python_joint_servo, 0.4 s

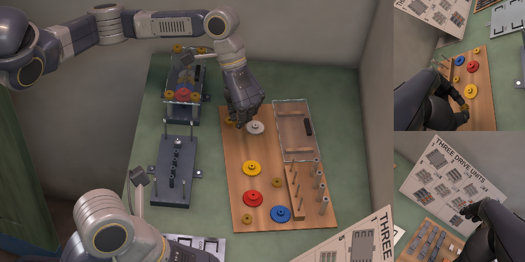R joints 43 84 -38 101 60 -115 34, 491 -240 305, 0 0 -100, 100 0 0, 96, tips 15 -12 123, 21 106 124, 4 106 125, -13 107 122, -28 104 102. L joints 57 72 -67 76 91 -79 -43, 548 278 111, 0 0 -100, -56 83 0, 3, tips 15 -34 124, 16 -58 125, 7 -45 64, -10 -42 58, -22 -41 52. Torso joints 546. Base. Camera 523 -634 1166, -5 64 -77, 100 9 1
right.servo_j([0.744, 1.458, -0.659, 1.758, 1.040, -2.015, 0.601])
right.gripper.move(0.096)
right.move_thumb(0.015, -0.012, 0.123)
right.move_index(0.021, 0.106, 0.124)
right.move_middle(0.004, 0.106, 0.125)
right.move_ring(-0.013, 0.107, 0.122)
right.move_little(-0.028, 0.104, 0.102)
left.servo_j([0.991, 1.256, -1.166, 1.330, 1.587, -1.387, -0.748])
left.gripper.move(0.003)
left.move_thumb(0.015, -0.034, 0.124)
left.move_index(0.016, -0.058, 0.125)
left.move_middle(0.007, -0.045, 0.064)
left.move_ring(-0.010, -0.042, 0.058)
left.move_little(-0.022, -0.041, 0.052)
torso.move(0.546)
base.move(0.000, 0.000, 0.000)

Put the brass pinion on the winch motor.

right.servo_j([0.743, 1.459, -0.660, 1.756, 1.039, -2.014, 0.600])
left.servo_j([1.132, 1.211, -1.158, 1.562, 1.709, -1.575, -0.888])
left.gripper.move(0.000)
left.move_thumb(0.016, -0.041, 0.122)
left.move_index(0.017, -0.051, 0.123)
left.move_ring(-0.011, -0.042, 0.058)
left.move_little(-0.021, -0.041, 0.052)
